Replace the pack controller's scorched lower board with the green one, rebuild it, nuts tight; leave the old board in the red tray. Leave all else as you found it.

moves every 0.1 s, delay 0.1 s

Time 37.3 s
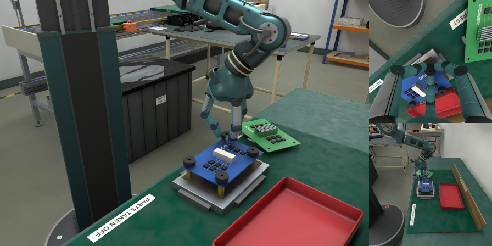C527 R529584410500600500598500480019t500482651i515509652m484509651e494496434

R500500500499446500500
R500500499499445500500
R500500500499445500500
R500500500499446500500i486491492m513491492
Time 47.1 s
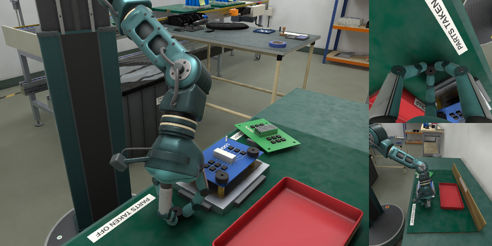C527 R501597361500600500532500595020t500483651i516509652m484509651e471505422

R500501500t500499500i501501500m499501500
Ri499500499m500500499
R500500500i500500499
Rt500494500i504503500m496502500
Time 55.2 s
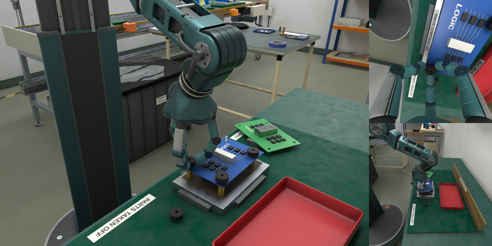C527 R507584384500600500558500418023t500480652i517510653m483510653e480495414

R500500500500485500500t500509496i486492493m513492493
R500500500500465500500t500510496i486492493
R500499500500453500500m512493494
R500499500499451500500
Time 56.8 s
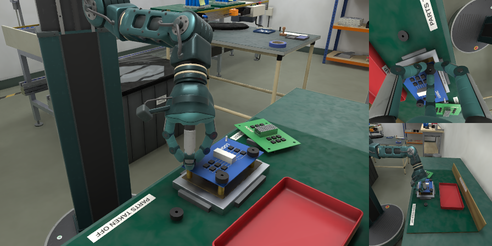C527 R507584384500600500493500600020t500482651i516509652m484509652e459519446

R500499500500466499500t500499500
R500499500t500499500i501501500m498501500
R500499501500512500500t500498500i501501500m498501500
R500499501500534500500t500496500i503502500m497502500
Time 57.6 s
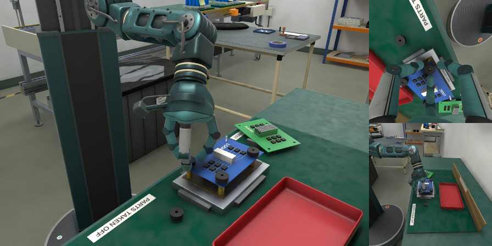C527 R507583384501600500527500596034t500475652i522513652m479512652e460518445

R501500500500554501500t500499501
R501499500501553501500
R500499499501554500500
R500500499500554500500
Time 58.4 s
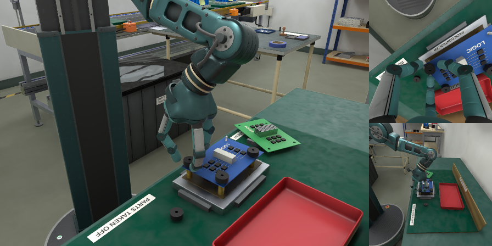C527 R507583384500600500594500466036t500474653i522513653m477513652e481500423

R499500500500553500500
R499499499500554500500
R499499499500554499500
R500500500500554499500
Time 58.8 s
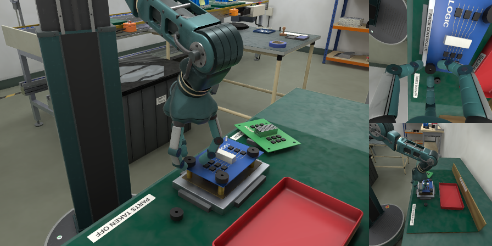C527 R507583384500600499539499408036t500474653i522513653m477513652e478496415

R499501501501554499500
R499500500501554499500
R500500500500554500500
R500500501500553500500
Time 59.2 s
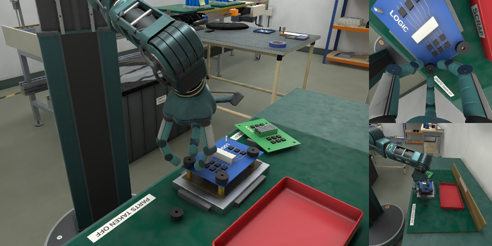C527 R507583384500600500469500405036t500474653i522513653m477513652e467506420

R499501501500553499500
R499500501500554499500
R500500501500554500500
R500500501500554500500
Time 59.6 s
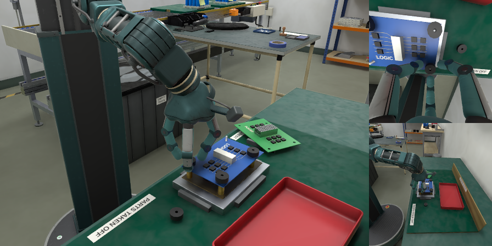C527 R507583384500600500406500467036t500474653i522513653m477513652e458515433

R500501500500543499500t500506500i495497500m504498501
R501501500500522499500
R500502500t500506500m504498500
Rt500502499
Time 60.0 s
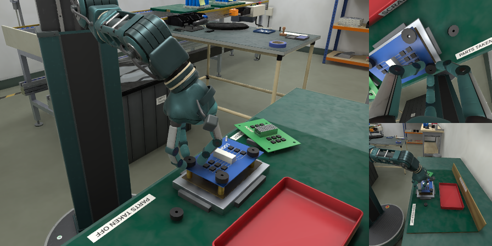C527 R507583384501600500401501516029t500478653i519511653m479512653e453519442

Rt500505498i495497497m506497497
Rt500508496i490494495m510494495
Rt500506498i492496497m508496497
R500500501500490500500t500506498
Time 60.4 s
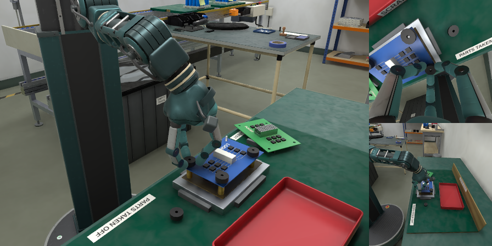C527 R507584384501600500401501517020t500481652i516509651m484509651e453519442

R499500500500468501500t500507498i492495497
R499500500500452501500t500507497i491495496m507496497
R500500500500446500500t500508496m508496496
R500500500500445500500t500509496i490494495m509495496
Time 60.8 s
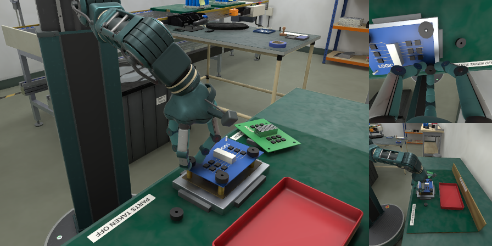C527 R507584384500600499406499465020t500481652i516509652m484509651e456517436

R499500500501446500500t500510496i488493494m511494495
R500500500501446500500i488492493m511493494
R500500500500446500500
R500500500500446500500
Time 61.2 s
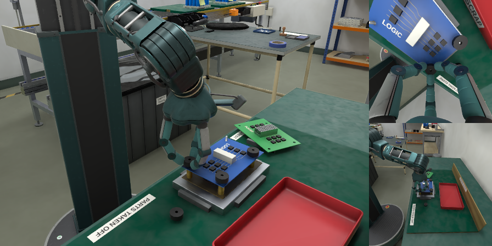C527 R507584384500600500462500407019t500482652i516509652m485509651e465508423

R500500500500446501500
R500500500500446501500
R500500500500446500500
R501500500500446500500
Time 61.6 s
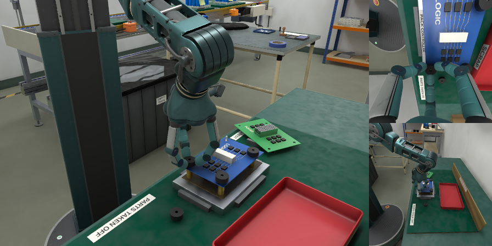C527 R507584384500600500542500409019t500482652i516509652m485509651e476497415

R501500500500445500500
R501500500499446500500
R501500500499446500500
R501500500499446500500
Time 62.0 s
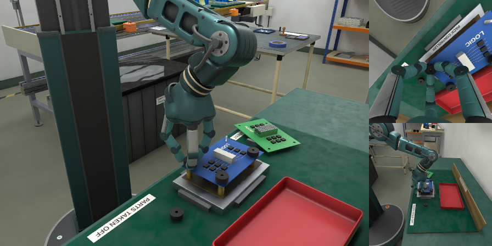C527 R507584384501600500595499469019t500482652i516509652m485509651e481498420

R501500501499446500500
R500500501499446500500
R500500501499445500500t500510495i489492494
R500500501500445500500
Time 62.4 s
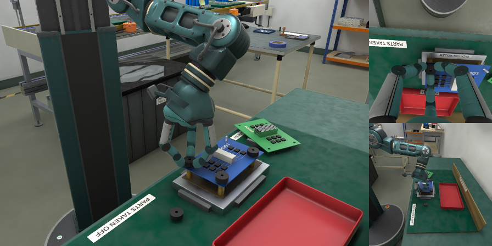C527 R507583384500600500587500549019t500482652i516509652m484509651e475509433

R500500501500446499500
R500500501500446499500
R500500501499445499500i489492494
R500500501499447499500t500506498i494496497m506496497
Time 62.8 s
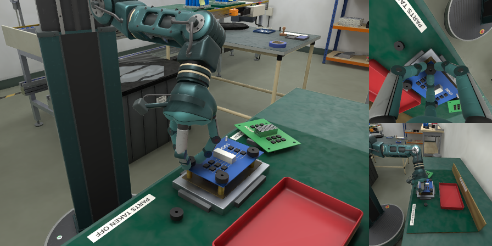C527 R507583384499600501523500597019t500482652i515509652m484509651e464517443

R500500501500450498500t500501500i499500500m501500500
R500500501500457498500t500499500i501500500m499500500
R500499501500476499500t500499500i501501500m499501500
R500499501500499499500t500498500i502501500m498501500
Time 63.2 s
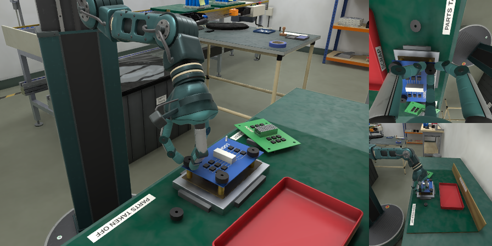C527 R507583384499600500461500592022t500481652i517510652m483510652e455520447

R500499501501523499500t500498500i502501500m498501500
R500500501501540499500t500495499i505503500m495503500
R501500500500549499500t500495499
R501499500499552500500t500496500
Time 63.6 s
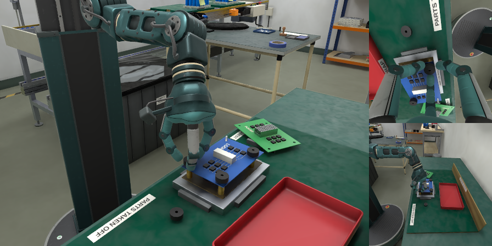C527 R507583384500600501496499600030t500476652i520512652m480512652e457519447

R501499499500554500500
R501500499500555500500
R501500499500555500500
R501500500500554500500
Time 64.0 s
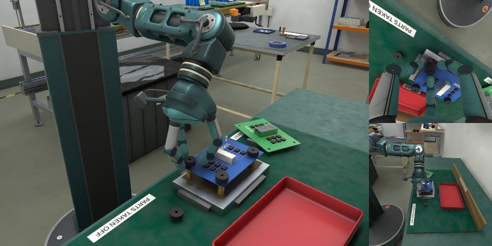C527 R507583384501600500570500571036t500473652i522513652m478513652e468515440

R500499500501554500500i501500500
R500499500501555500500
R500500499501555500500
R500500499500554500500
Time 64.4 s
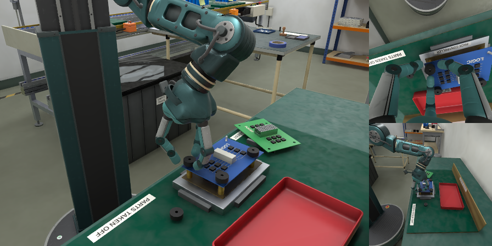C527 R507583384501600500600499496036t500473652i523513652m477513652e478505428

R499499499500554500500
R499499499501554500500
R499500500501554500500
R499500500500554500500
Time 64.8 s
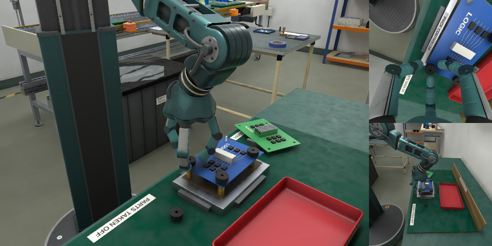C527 R507583384500600500572499431036t500473652i523513652m477513652e481496417

R499500500500555500500
R500500500500555499500
R500500500500554499500
R499500500500554499500
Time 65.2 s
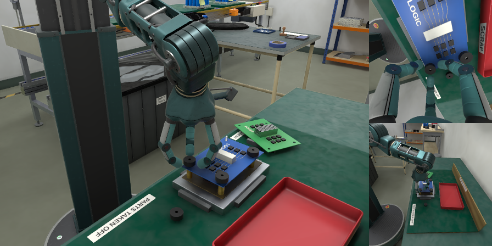C527 R507583384500600499488499401036t500473652i523513652m477513652e471502417

R499500500500554499500
R500500501501554499500
R500500501501554500500
R499501501500555500500
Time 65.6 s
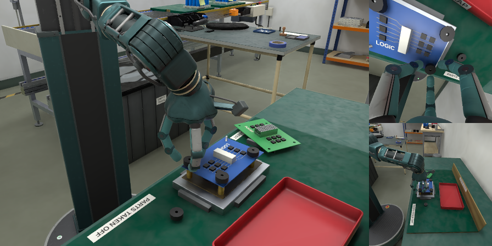C527 R507583384500600500419500442036t500473652i523513652m477513652e461512428

R499501501500555500500
R500500501500554500500
R500500501499551500500
R500500501499549500500
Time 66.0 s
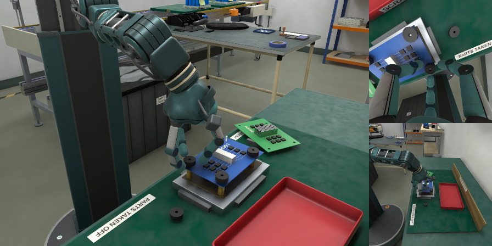C527 R507583384500600501402500521036t500473652i523513652m477513652e454519441

R501500500499537499500t500505500i496498500m503498500
R502501500500517499500
R500502500500504500500t500505500
R500501500t500505500i496498500m503498500
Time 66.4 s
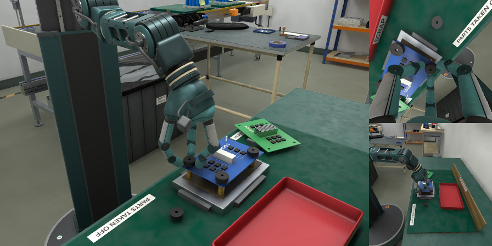C527 R507583384501600500420501559029t500478652i520512652m480512652e452520447

Ri496498500m503498500
hold
hold
R500500500501480500500t500505498i495497497m504498498
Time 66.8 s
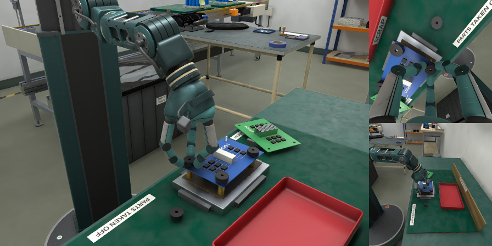C527 R507583384500600499420501559023t500481653i518510653m483510652e452520447

R500500500501460501500
R500501500500451500500t500507497i493496497m505497498
R500500500500447500500t500507497i493496497m506497498
R500500500500445500500t500508497i491495496m507496497
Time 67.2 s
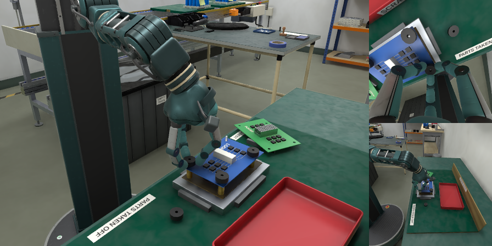C527 R507584384500600500400500505021t500482652i517510652m484509651e454519442

R500500500500445500500t500509496i490494495m508495496
R500500500500445500500t500510496i489493495m509494496
R500500500500445500500t500511495i487492493m511494494
R500500500500445500500
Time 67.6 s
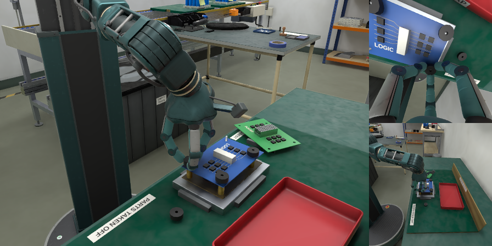C527 R507584384500600499430500429020t500482652i516509652m484509651e460513429

R500500500500446501500
R500500500500446501500i488493494
R500500500501445500500
R500500500500445500500
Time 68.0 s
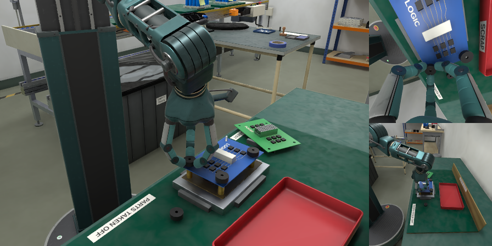C527 R507584384500600499505499400019t500482652i516509652m485509651e471503418

R500500500500445501500
R500500500500445501500
R500500500500445500500
R500500500499446500500
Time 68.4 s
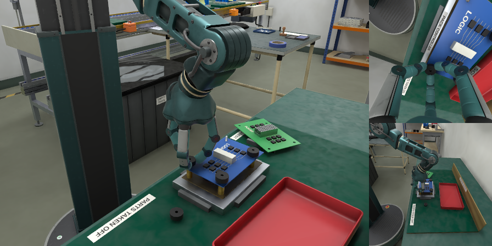C527 R507584384500600500578500437019t500482652i516509652m485509651e481494415

R500500501499446500500
R500500500500446500500
R500500500500445500500
R500500500499445500500
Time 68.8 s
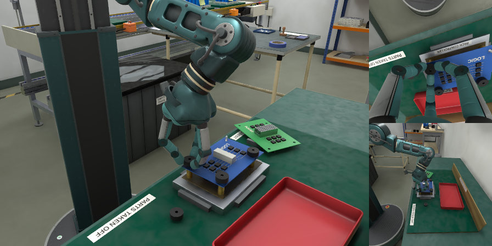C527 R507584384501600501599499514019t500482652i516509652m485509651e479504427

R500500501499445500500
R500500501499445500500
R500500501499446500500
R500500501500446500500
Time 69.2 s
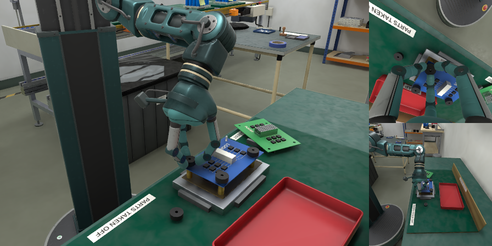C527 R507583384500600500556500583019t500482652i516509652m484509651e468514439

R500500501500445500500t500510496i489493495m509494496
R500500501500447500500t500505498i495497498m504497498
R500500501500451499500t500499500i501500500m499500500
R500500500500462499500
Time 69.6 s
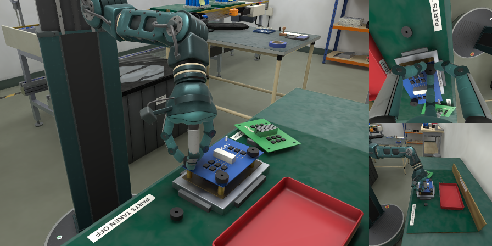C527 R507583384499600500478500598020t500482652i516509652m484509651e457519446

R500499500t500499500i501501500m498501500
R500499500500506500500t500498500i502501500m498501500
R500500501500529500500t500496500i503502500m497502500
R500500501500544500500t500494500i504503500m496502501
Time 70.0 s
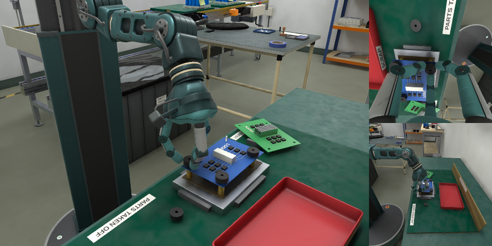C527 R507583384500600500466500594025t500479653i518511652m482510651e454520448

R500500500500550500500m496502501
R501500499500553500500
R501500499500555500500
R501500499500555500500m499501500
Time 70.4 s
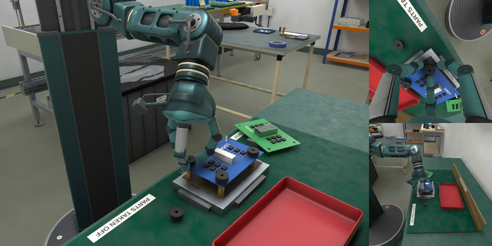C527 R507583384501600500541500591035t500474653i522513652m478513652e462517444

R501500500501554500500
R500499500501554500500i501500500
R500499499500554500500
R500500499500555500500
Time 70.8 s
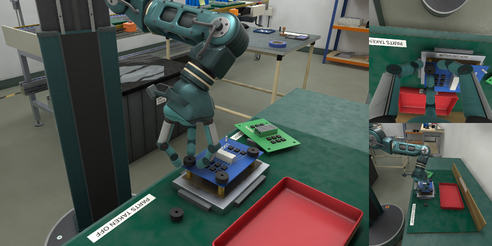C527 R507583384501600500595499531036t500474653i522513652m478513652e474510433

R499500499501555500500
R499499500501554500500
R500499500501554500500
R500500499501554500500
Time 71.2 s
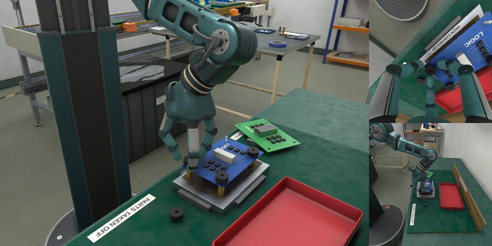C527 R507583384501600500587499451036t500474653i523513652m477513652e481499421

R499500499500555500500
R499500500500555500500
R499500500500554500500
R499499500500554499500
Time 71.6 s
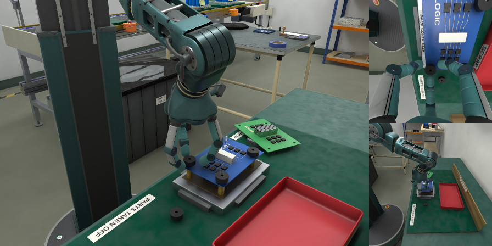C527 R507583384500600499522499403036t500474653i523513652m477513652e476498415

R499500500500554499500
R500500501501554499500
R500500501500555499500
R499501501500555500500
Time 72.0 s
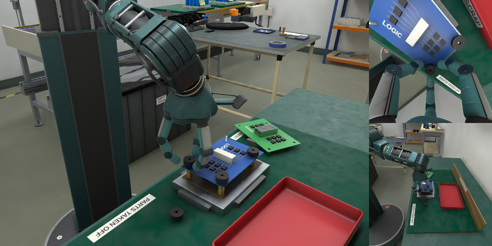C527 R507583384500600500443500418036t500474653i523513652m477513652e465508423

R499501501500554500500
R500500500500554500500
R500500501500554499500
R500500501500554499500
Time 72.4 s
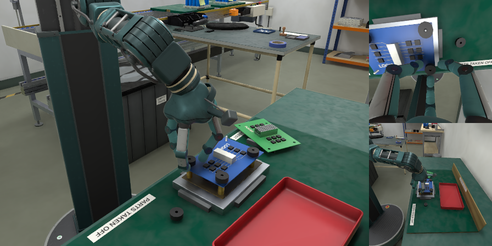C527 R507583384500600500401500486036t500474653i523513652m477513652e456516436

R500500501500551500500
R500500500500547500500t500502500i499499500m501499500
R501501500499531500500t500506500i496498500m504498500
R501502500499512500500
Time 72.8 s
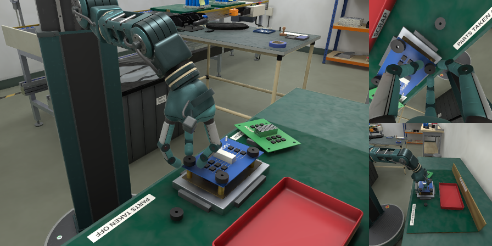C527 R507583384500600500417500555035t500475653i522513652m478513652e452520446

Rt500506500i496497500m504498500
Ri496497500m504498500
Rt500503499i497498499m503498499
Rt500506497i493496497m507496497
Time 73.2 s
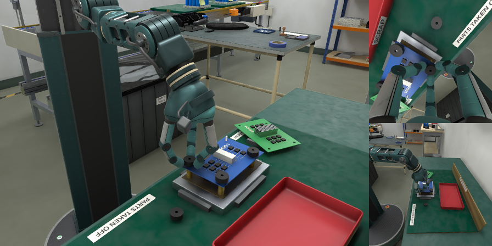C527 R507583384500600500420500560024t500481653i518510653m482510652e452520447

R500500500500499500500t500506497i493496496m507496496
R500500500500484500500t500507497i493496496m507496496
R499500500500465500500i493496496m507496496
R499500500500453500500m507496497
